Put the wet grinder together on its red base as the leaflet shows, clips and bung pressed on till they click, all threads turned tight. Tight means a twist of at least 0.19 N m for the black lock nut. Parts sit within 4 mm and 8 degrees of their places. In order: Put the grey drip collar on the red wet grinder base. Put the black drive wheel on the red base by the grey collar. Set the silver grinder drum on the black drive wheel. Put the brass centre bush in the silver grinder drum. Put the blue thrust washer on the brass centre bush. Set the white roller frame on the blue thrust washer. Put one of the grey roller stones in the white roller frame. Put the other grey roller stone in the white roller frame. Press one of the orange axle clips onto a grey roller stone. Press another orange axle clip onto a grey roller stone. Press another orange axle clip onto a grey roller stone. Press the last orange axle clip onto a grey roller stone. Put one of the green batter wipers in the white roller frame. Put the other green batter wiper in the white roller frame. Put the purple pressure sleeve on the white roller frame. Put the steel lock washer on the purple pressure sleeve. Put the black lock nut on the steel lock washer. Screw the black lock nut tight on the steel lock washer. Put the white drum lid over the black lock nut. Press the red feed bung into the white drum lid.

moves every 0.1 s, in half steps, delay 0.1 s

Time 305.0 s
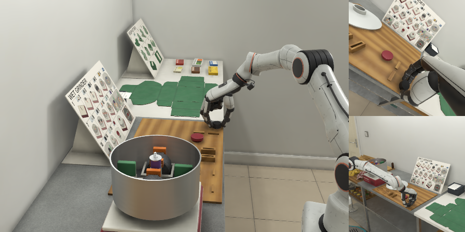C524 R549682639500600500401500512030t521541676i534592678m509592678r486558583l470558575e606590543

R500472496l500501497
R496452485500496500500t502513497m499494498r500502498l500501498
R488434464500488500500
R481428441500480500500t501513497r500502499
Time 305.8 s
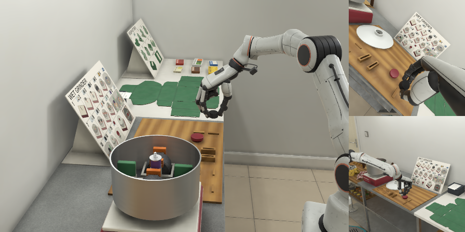C524 R541660617500600502401500487029t522541676i533593678m508591678r485561579l469559572e604574529

R468458403496468498500
R467460401496468498500
R466462398496466498500
R466462398496466498500
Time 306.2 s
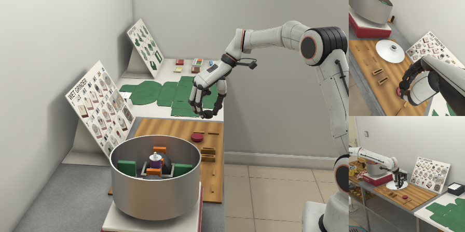C524 R533651597500600502407501464029t522541676i533593678m508591678r485561579l469559572e602567519

R466462398496466500500
R466462398496466500500
R467462401498468499500
R467462401498468499500
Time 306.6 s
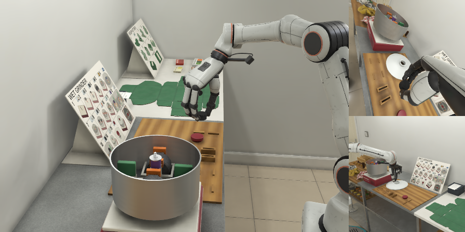C524 R525643575499600502419501442029t522541676i533593678m508591678r485561579l469559572e601562509

R467462401496466498500
R467464401496466498500
R466464398496466498500
R467464401496468498500
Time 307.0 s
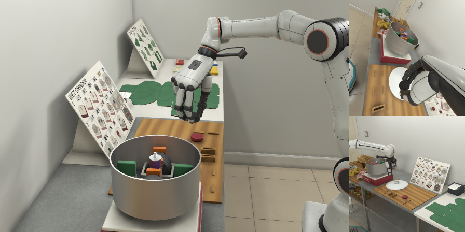C524 R517635554500600502436501423029t522541676i533593678m508591678r485561579l469559572e599559501

R468462402496468498500
R467462399497468501500
R467462401497468501500
R467462401498466499500
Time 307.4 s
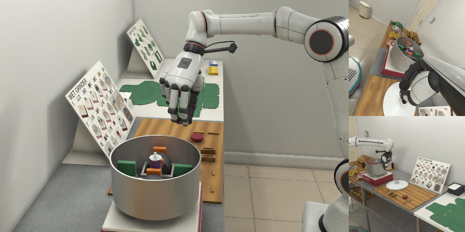C524 R509627533499600502456501410029t522541676i533593678m508591678r485561579l469559572e597557495

R465462400498466499500
R466464398496466498500
R467464401496468498500
R467466401498468499500
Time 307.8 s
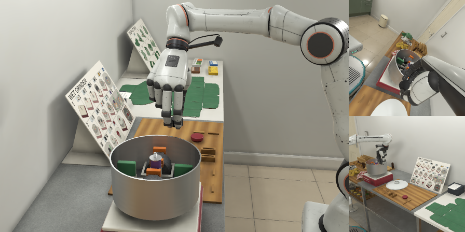C524 R501619511500600502481501402029t522541676i533593678m508591678r485561579l469559572e591558490

R467470401498466499500
R466474398497466501500
R466480398497466501500t501513497i499492498m500493497
R470496407498470499500
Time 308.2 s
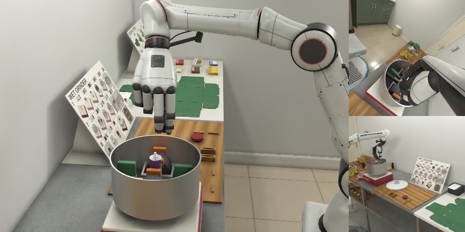C524 R493614489499600501507502400029t522541676i533593678m508591678r485561579l469559572e583561486

R476516427498478499500
R486528454497486501500
R496532480497492501500
R501526498
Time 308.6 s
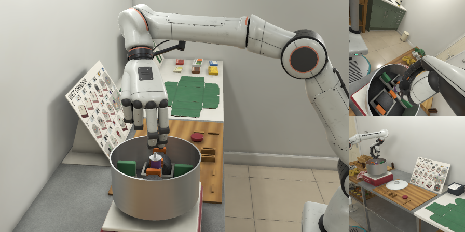C524 R489619478500600501519501402029t522541676i534592678m508591677r485561579l469559572e577563482

hold
hold
hold
hold
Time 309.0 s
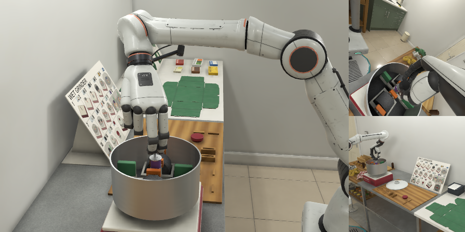C524 R489621478500600501519501402029t522541676i534592678m508591677r485561579l469559572e578563483

hold
hold
R505498503
hold
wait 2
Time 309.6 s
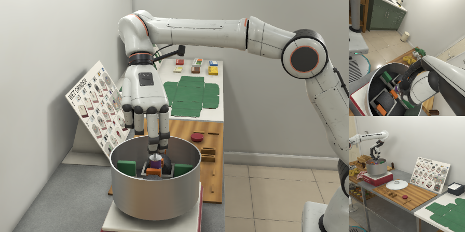C524 R489621478500600501519501402029t522541676i534592678m508591677r485561579l469559572e578563483

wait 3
R501500503
hold
R502502501
R502506501
R504508502
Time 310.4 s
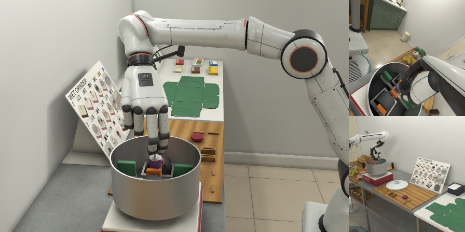C524 R489622478500600501519501402029t522541676i534592678m508591677r485561579l469559572e578563483

R504508502
Rt500514496m500495498
R502504501
hold
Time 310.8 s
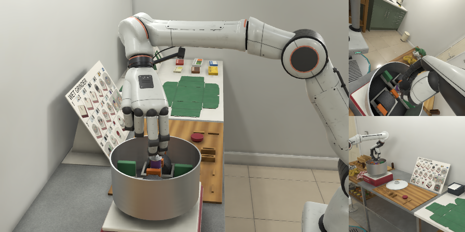C524 R489623479499600501519501402029t521541676i533592678m508590677r485561579l469559572e578563483

hold
R502502501
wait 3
R503502499
R503502497
hold
R504500502
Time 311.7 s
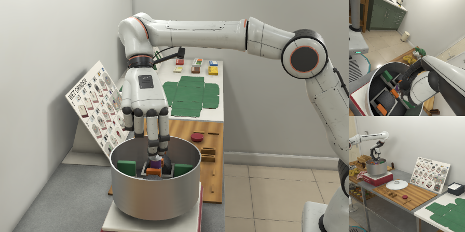C524 R489623478500600501519501402029t521541676i533592678m508591677r485561579l469559572e578563483

R505496504
hold
R502498505
R500498504
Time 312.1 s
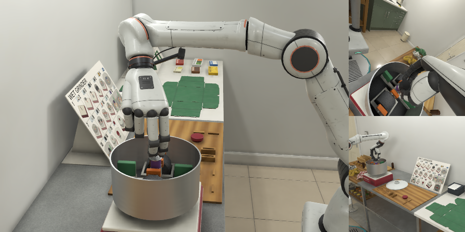C524 R489623478499600501519501402029t521541676i533592678m508591677r485561579l469559572e578563483

R499498502
R499498502t502512498
R500498500
R503498499
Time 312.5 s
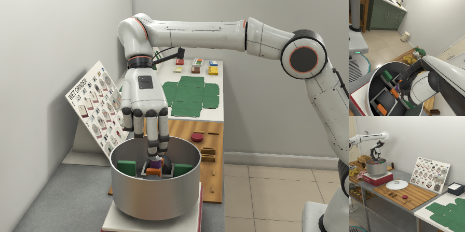C524 R489623478500600500519500402029t521542676i534592678m508591677r485561579l469559572e577564483

hold
R504498500
R504500502
hold
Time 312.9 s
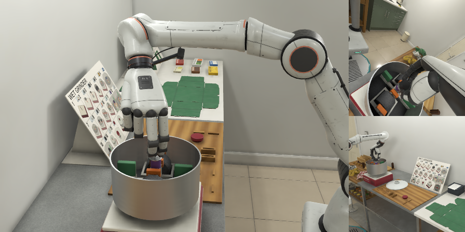C524 R489623478500600501519501402029t521541677i534592678m508591677r485561579l469559572e578563483

hold
hold
hold
R504504502
R504508502
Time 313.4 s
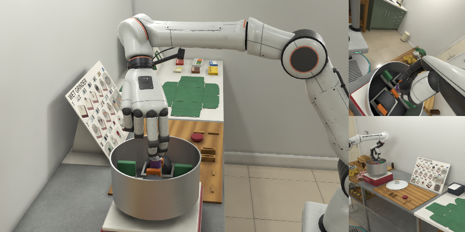C524 R489624478500600501519501402029t521541677i534592678m508591677r485561579l469559572e578563483

R502506501
hold
R503500503
hold
R503500503500502500500
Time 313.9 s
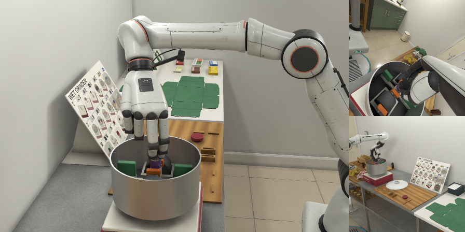C524 R489624478499600501519501402029t521542676i534593678m508592677r485561579l469559572e578563483

R503500503500510500500
R503500503500520500500
R503500503499534502500
R505500504499550502500
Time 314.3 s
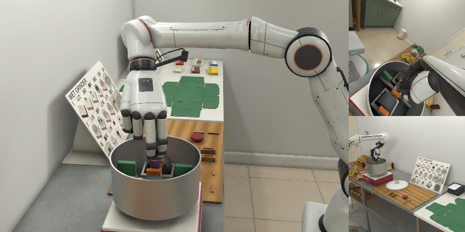C524 R489624478500600501504501400029t521542676i534593678m508592677r485561579l469559572e582561482

R505500504499566502500
R505500503499578502500
R507498503501584503500
R507498503500584504500
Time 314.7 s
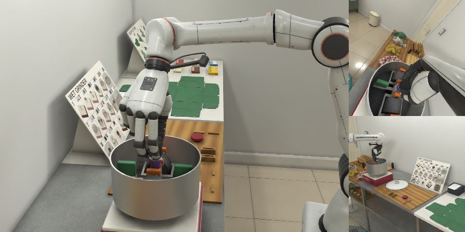C524 R490624478502600501451502413029t521542676i534593678m508592677r485561579l469559572e599553478

R506500501500578504500
R506498501500576504500i498491498
R506498501502570505500
R507498499502562505500
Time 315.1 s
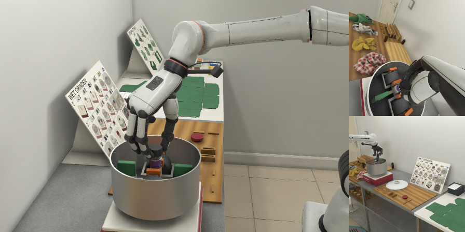C524 R490624478502600501412502453029t521543676i533593678m508592677r485561579l469559572e616550473

R506500501503558503500
R504500500502554501500
R505500498502552501500
R505500498501550503500
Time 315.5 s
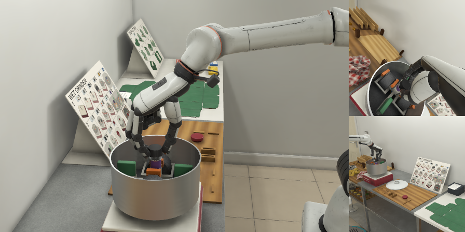C524 R490624478502600500400502493029t521543676i533593678m508592677r485561579l469559572e624550470

R505500498501550503500
R505500498502552501500
R503500497503554499500
R503500497503556499500
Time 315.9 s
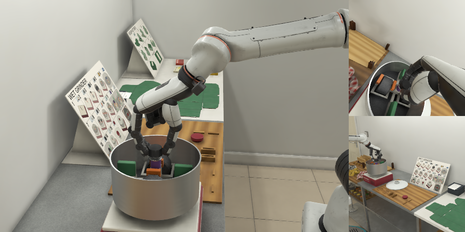C524 R490624478501600500405501532029t521543676i533593678m508592677r485561579l469559572e626550471

R503500497502564501500
R502500496502572501500
R502498496503580499500t503511497i499490497m500493498
R499498497501590498500
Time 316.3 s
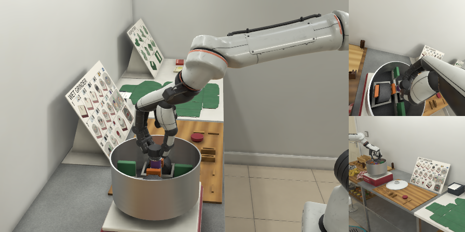C524 R490624477500600500435500576029t521543676i533593678m508592677r485561579l469559572e618550470

R499498497501592498500
R499498497501592498500
R497498497502594496500
R497498497502590496500
